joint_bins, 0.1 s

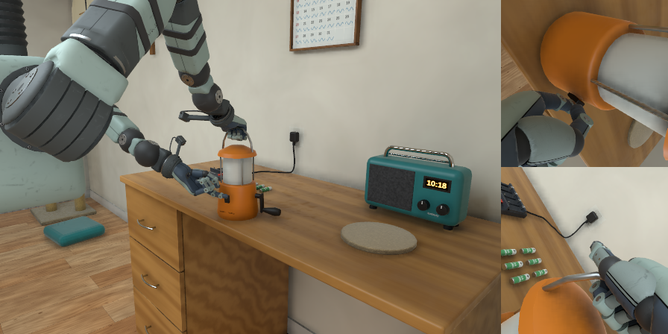R joints 142 -10 33 102 18 14 1, 557 48 944, 25 9 -96, 90 34 27, 0, tips 45 84 65, 19 39 48, 4 40 50, -10 38 47. L joints 97 46 50 124 -10 23 69, 477 15 879, 45 -88 17, -29 4 96, 0, tips 28 -66 79, 17 -92 102, 5 -34 53, -8 -32 50. Torso joints 649. Camera -53 -723 1114, 64 74 -22, 76 -65 0

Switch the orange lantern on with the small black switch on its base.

128 128 128 128 128 128 128 0 128 128 128 128 128 127 128 128 128 128 128 128 126 129 130 130 129 130 127 0 128 128 128 129 128 128 128 128 128 128 128 128 128
